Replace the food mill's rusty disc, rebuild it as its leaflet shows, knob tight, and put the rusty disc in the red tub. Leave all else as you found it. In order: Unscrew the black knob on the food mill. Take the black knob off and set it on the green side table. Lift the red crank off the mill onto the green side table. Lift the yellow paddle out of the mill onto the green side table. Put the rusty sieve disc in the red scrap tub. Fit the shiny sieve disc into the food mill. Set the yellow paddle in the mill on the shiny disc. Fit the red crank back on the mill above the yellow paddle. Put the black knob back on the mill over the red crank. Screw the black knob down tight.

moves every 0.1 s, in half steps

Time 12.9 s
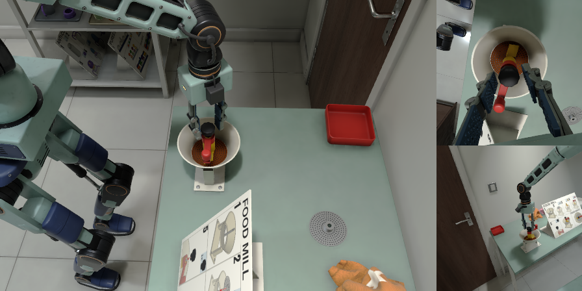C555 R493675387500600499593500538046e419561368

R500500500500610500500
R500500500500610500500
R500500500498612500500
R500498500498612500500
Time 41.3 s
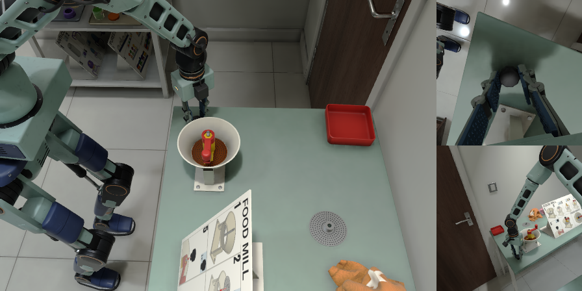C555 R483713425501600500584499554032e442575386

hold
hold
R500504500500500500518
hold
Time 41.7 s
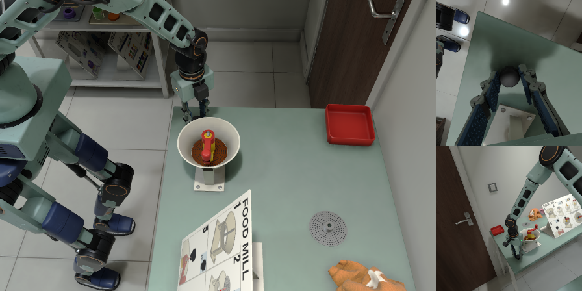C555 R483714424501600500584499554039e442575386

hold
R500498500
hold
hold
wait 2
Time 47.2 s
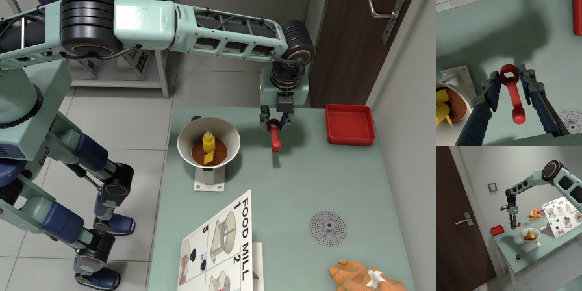C555 R533690398499599513600501498032e451594374

R500598500e517544491
R498588500
R500566500
R500546500
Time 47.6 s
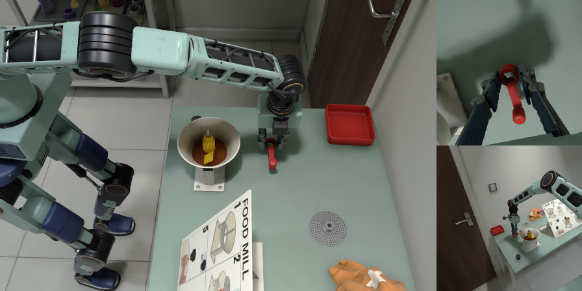C555 R533709398500599513600500498032e455603373

R500532500
R500524500
R500512500
R500504500
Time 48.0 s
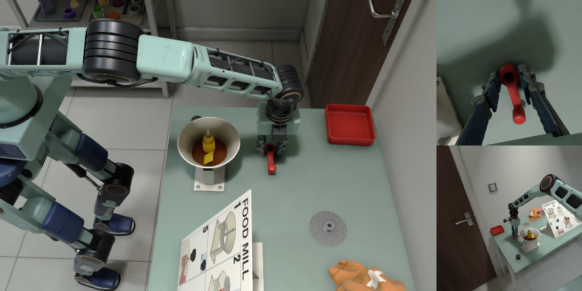C555 R533715398500599513600500498032e456606373

hold
hold
R500500500500500500518
hold
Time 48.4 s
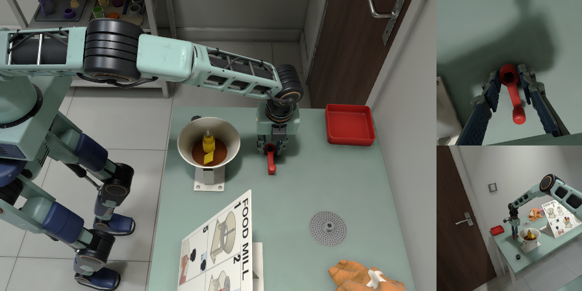C555 R533715398500599512600500498035e456606373

hold
hold
hold
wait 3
R500482500
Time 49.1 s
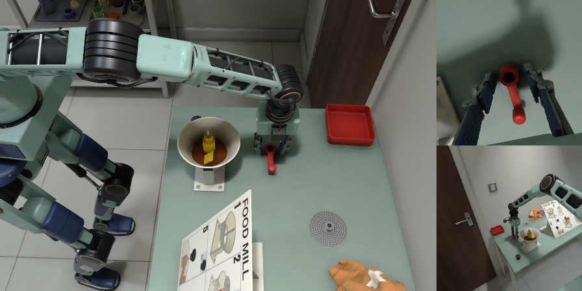C555 R533715398500599512600500498050e456606373

R500460500
R500430500
R500410500
R500396500
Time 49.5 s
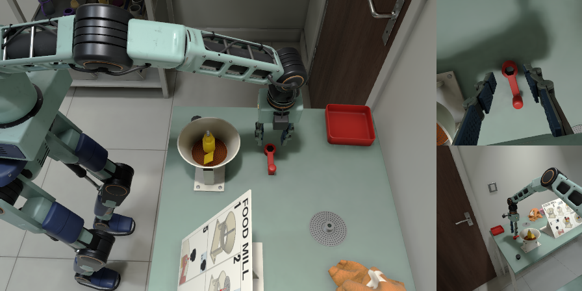C555 R534700398501599512600499498051e453598373

R496396500500502502500
R486394495498514500500
R473400492498530498500
R457420488498548496500
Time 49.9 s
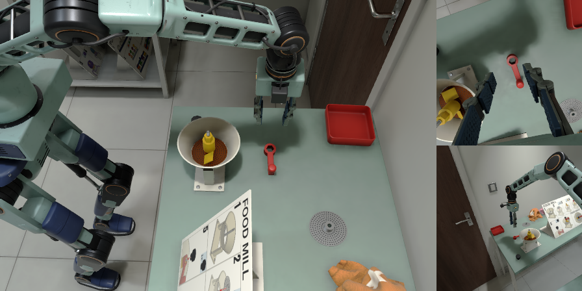C555 R531678397504599511599498487051e445583374

R447446487496560496497e430416500
R443468487498566496500e429424508
R441480485501568494500
R441488483503568492500
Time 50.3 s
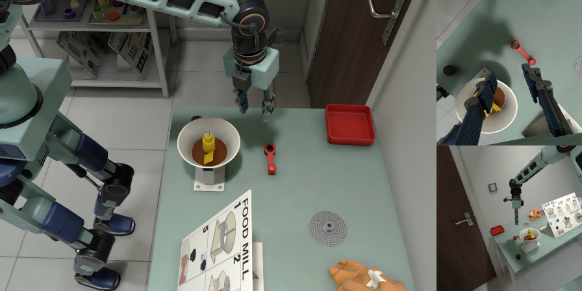C555 R519669394514599506581493442048e429565376

R443494485503566492500
R441498485505566490500
R441498485507566489500
R443496485509566489500
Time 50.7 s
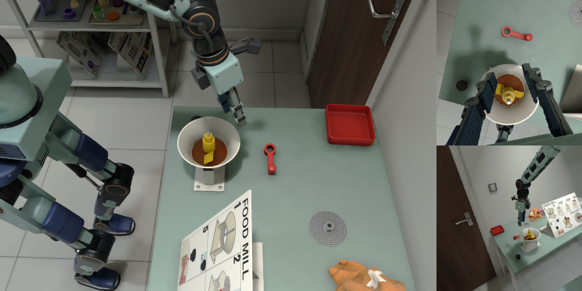C555 R506668391524597501542490410048e414553383

R443498487511564489500
R443510485511564487500
R445526485511560487500
R465556491509538493500
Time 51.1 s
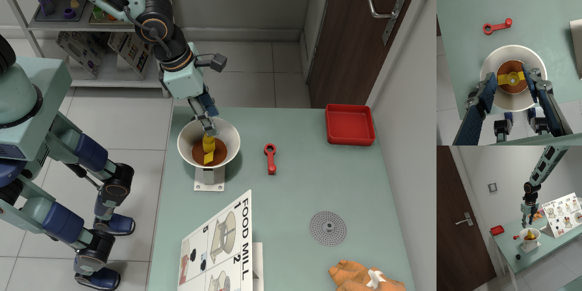C555 R494670388534594496496497400048e402547391

R484578495504518496500
R496576498502506500500
R498554502
R500536500
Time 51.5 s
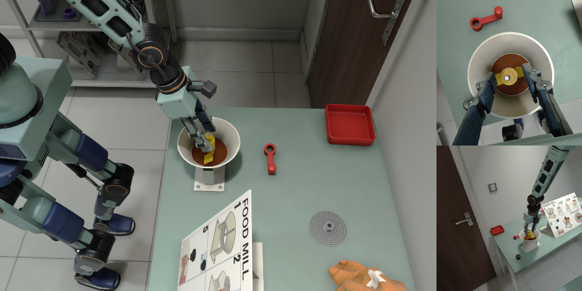C555 R492685387535594496488500401048e411551391

R500528500500500500460
R500516500500500500460
R500504500500500500460
R500500500500500500460
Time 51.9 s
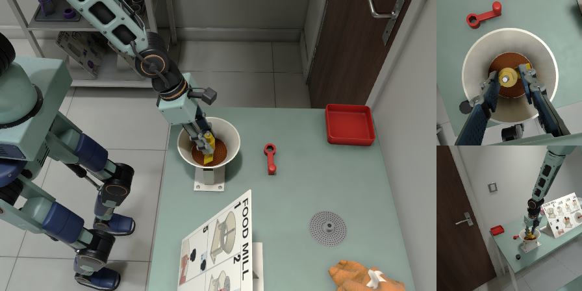C555 R492689388535594496488500401030e414552391

hold
hold
hold
hold
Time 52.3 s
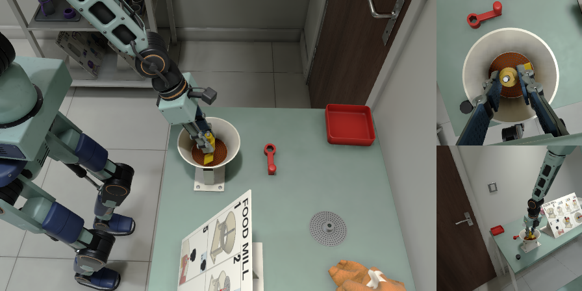C555 R492689387535594496488500401029e414552391

R500482498
R500462500
R500442500
R500432500
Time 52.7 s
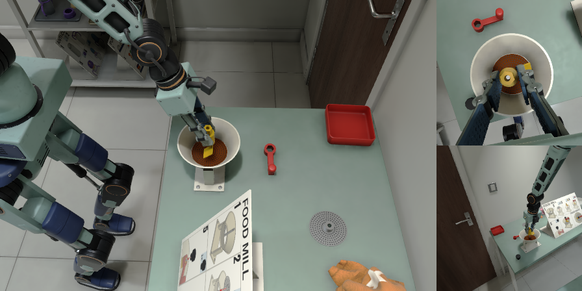C555 R492679388535593496488500401029e409549391

R500426500
R502424504
R514432521500494502500
R530440543500490502500
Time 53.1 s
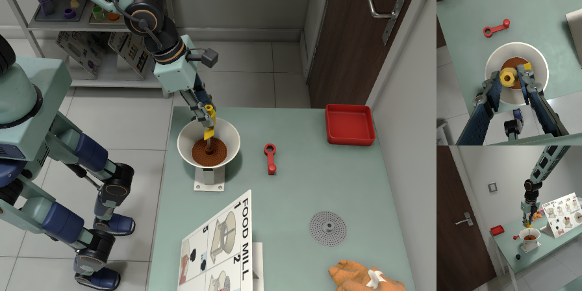C555 R494663390535594496490500400029e398546393

R544468564500486502500
R555494581500480500500
R560512588500478498500
R560518588502480498500
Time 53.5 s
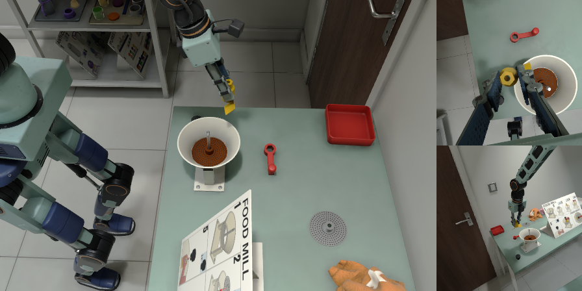C555 R506662408534594501505499400029e407548394

R553534577502482498500
R546554568502484498500
R534578549500488498500
R520594528500492498500
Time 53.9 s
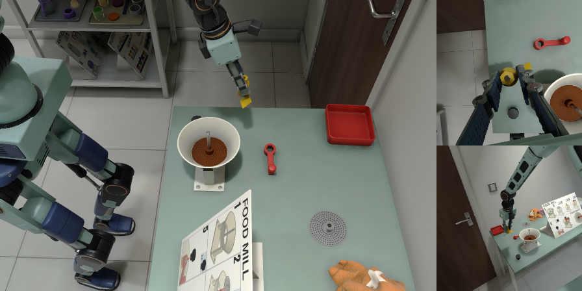C555 R515676421534594505515500401029e422556396

R509602511e560540505
R502604502
R498598498
R498588498
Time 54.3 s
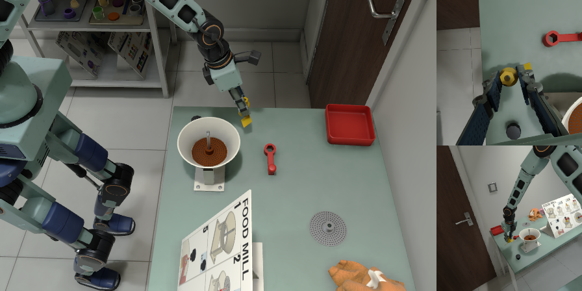C555 R515698422534594506516500401029e435565399

R498566498
R498546498
R498530498
R500524498
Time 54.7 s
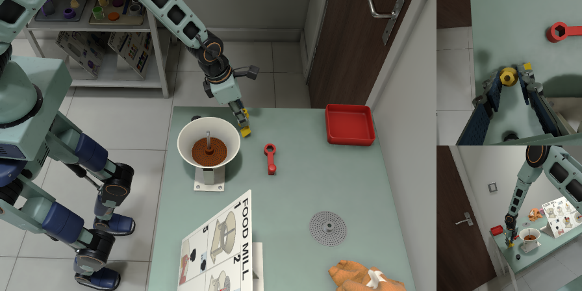C555 R515708422534594506516500401029e440571403

R500514500
hold
hold
R498506500500502500517
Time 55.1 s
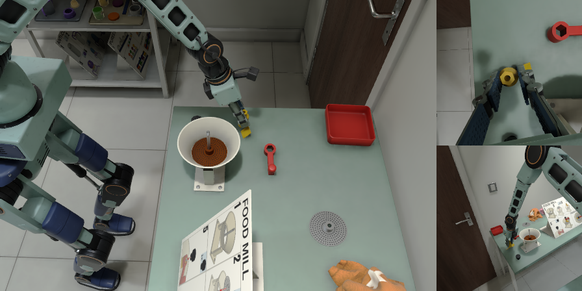C555 R515708422535594506516500401029e441571403

hold
R498504500500500502500
hold
hold
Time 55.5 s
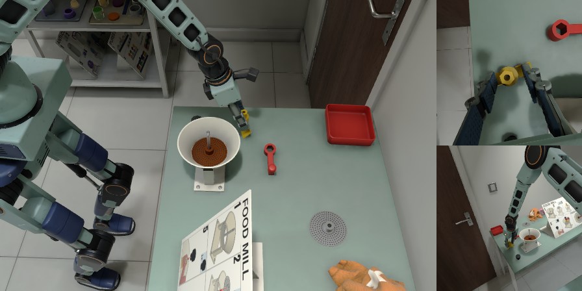C555 R515709422534594506516500401046e441572403

R500500500
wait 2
R500484500
R500462500
R500436500
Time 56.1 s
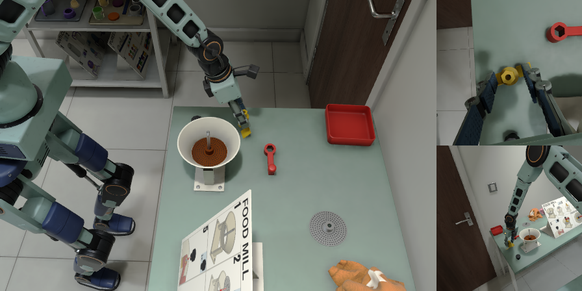C555 R515705422534594505516500401046e439570402

R500416500
R498406498
R496400496500500498500
R487404483500504496500
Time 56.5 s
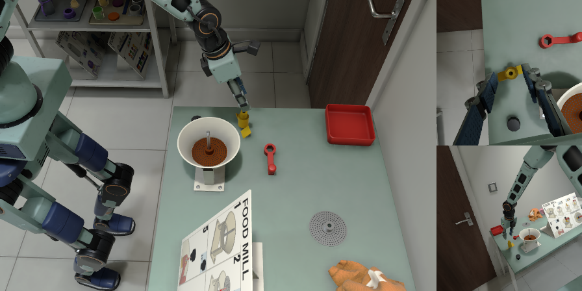C555 R515685421535593505515500401046e428560397

R477412466499508494497
R461434446499512490497
R450454429499518484497
R443476419500520482500
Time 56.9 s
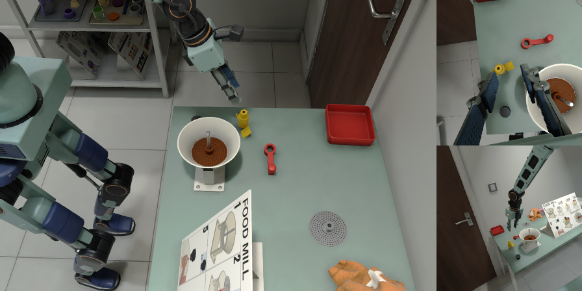C555 R507670410544590501506498400042e410549397

R443490421500518482500
R452498431499516486500
R463500444499514488500
R468500453501512490500
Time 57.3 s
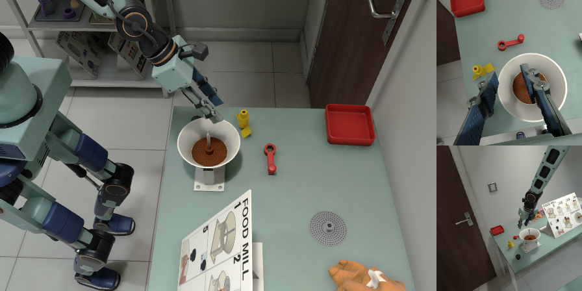C555 R496668395554584495494498400042e398545399

R471508463501508492500
R482522476501506494500
R491534487
R495536488498504498500
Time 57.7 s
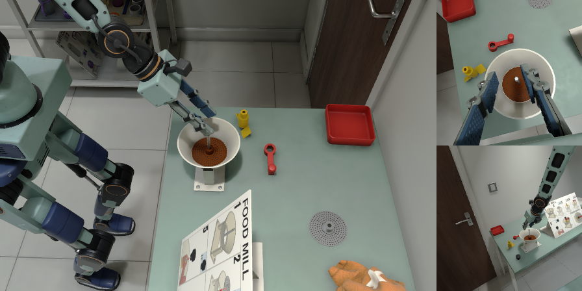C555 R492673390558581494490500401042e399545403

R493536485
R495546491500502498500
R497568494e575532533
R498572496
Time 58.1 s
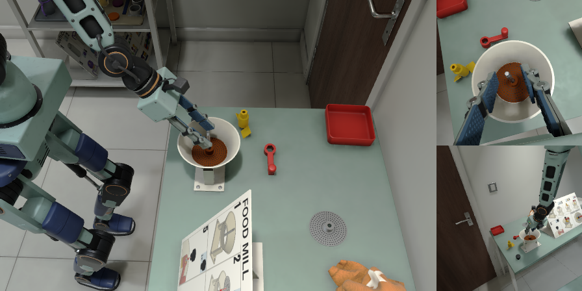C555 R490684388559581493488500401042e411550409

R500556500
R500538500
R500530500
R500522500
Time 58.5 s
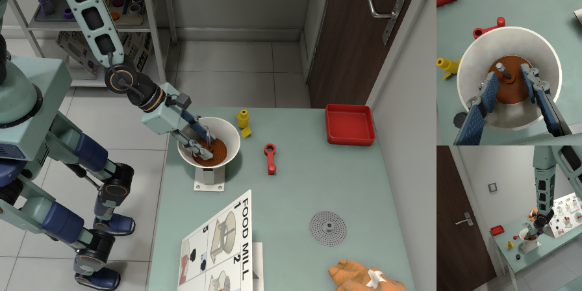C555 R490694388559581493488500401042e422556413

hold
hold
R500500500500500500460
R500500500500500500460
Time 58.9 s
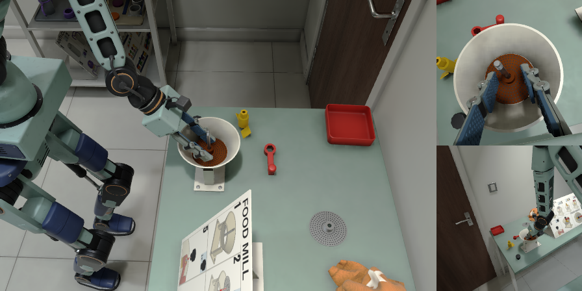C555 R490695388559581493488500401042e423557414

R500500500500500500460
R500500500500500500464
hold
hold
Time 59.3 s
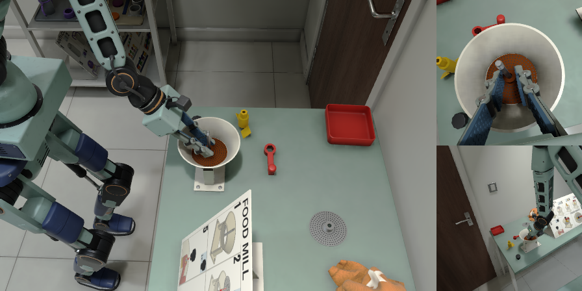C555 R491695388559580493489500401022e423557414

hold
hold
R498482498
R500460498
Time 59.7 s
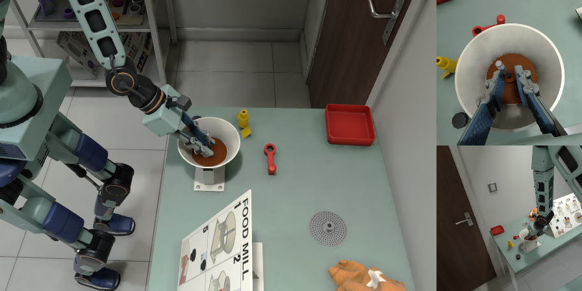C555 R491694388559581493488500401021e421556413

R498440500
R500430500
R500424500
R502426502
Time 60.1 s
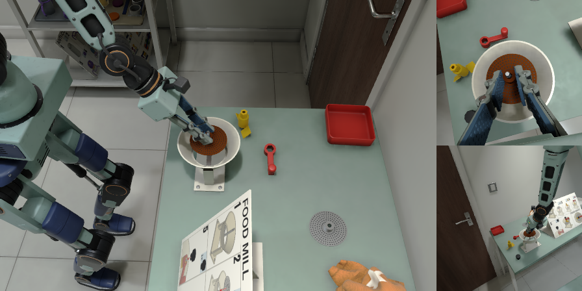C555 R491679388559581493488500401021e405548408

R516436505500498500500
R529446511
R555464517500496498500
R580492523500494498500
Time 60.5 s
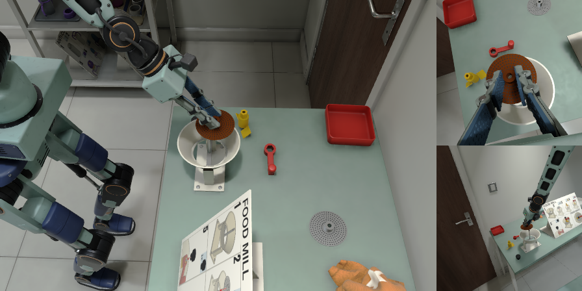C555 R497667390559581493489499401021e398545402

R598516529500494500500
R605520534500494500500
R605518534500494498500
R603518533500494498500
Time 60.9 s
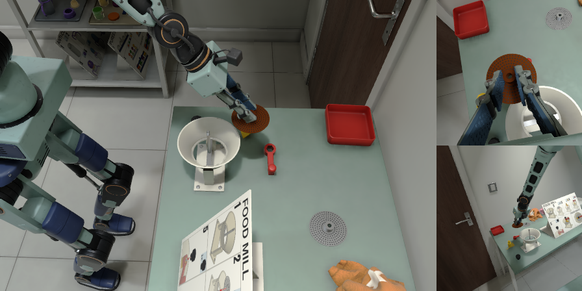C555 R519671397558581496493499400021e416552400

R602518531500492498500e576546483
R603518533502492498500e574552477
R604518531502494498500e572556482
R601520533500494496500e571562488
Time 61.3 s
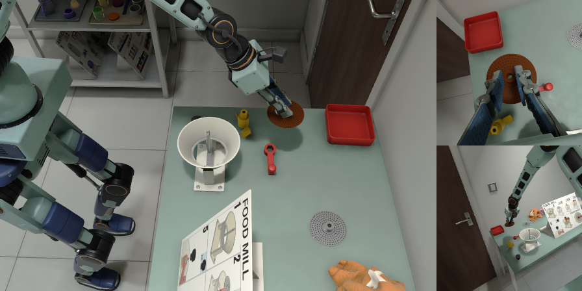C555 R541676403558581499498500400021e432563396

R605520536500492496500e571570490
R603520533500492498500e569576494
R605518536500494498500e569584496
R605520536500494496500
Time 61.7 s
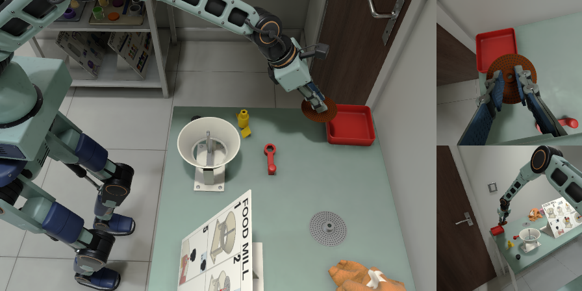C555 R564680410558581501502500400021e448580393

R601522535500492496500
R597522535500492496500
R585532532500494496500
R564556524
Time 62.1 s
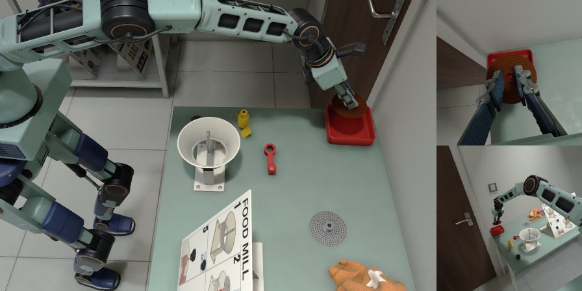C555 R584686416558581504506501400021e460605397

R541566518498496496500
R519556512
R505536507
hold
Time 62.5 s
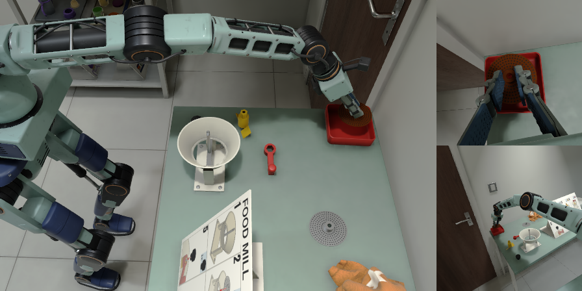C555 R590697418559580505508500400021e464620401

R500504504
hold
hold
hold
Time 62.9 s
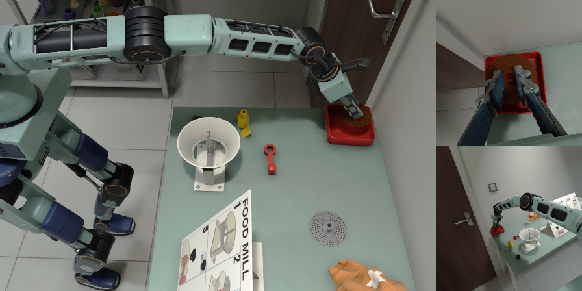C555 R590698418559580505508500400021e464621401

R498512498
R496528498
R498546498
R500554498
